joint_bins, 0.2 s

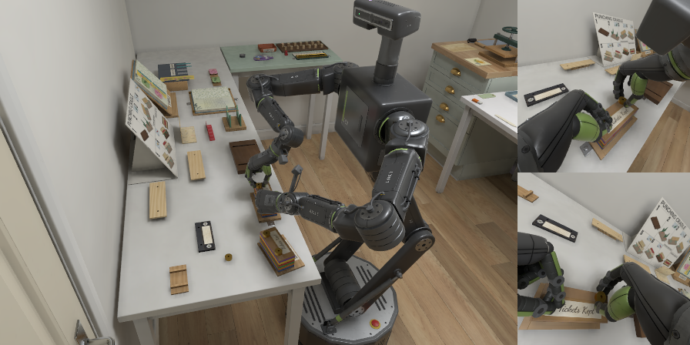R joints 80 21 -102 121 42 -101 121, 401 -47 82, 1 1 -100, 95 -33 0, 17, tips 14 29 125, 24 60 125, 6 61 126, -10 43 58, -22 41 53. L joints 79 53 -113 118 48 -10 80, 379 41 78, -28 -65 -71, -91 41 -2, 0, tips 17 -41 124, 24 -51 126, 6 -46 120, -10 -41 61, -22 -40 55. Torso joints 472. Base. Camera 636 1000 927, -18 -78 -60, -98 21 1

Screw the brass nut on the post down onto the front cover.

127 127 128 127 128 126 129 60 128 124 128 128 133 128 128 133 128 128 128 128 128 128 128 128 128 128 128 128 128 128 0 128 128 128 128 128 128 128 128 128 128 128 128 128 128 128 128 128 128 128
